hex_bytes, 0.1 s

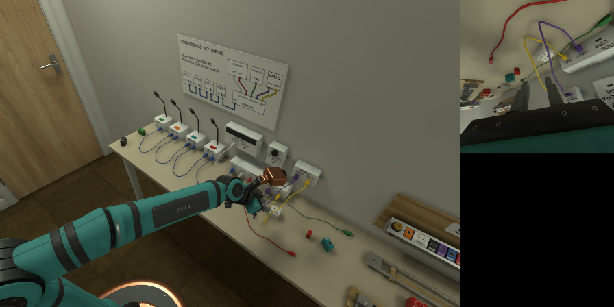R 177 730 536, 69 69 22, -29 -1 96, 32. Base. Camera 880, 3 65 76, 100 -5 0

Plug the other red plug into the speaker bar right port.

7F170F89C8A77F88A0B5B800800800
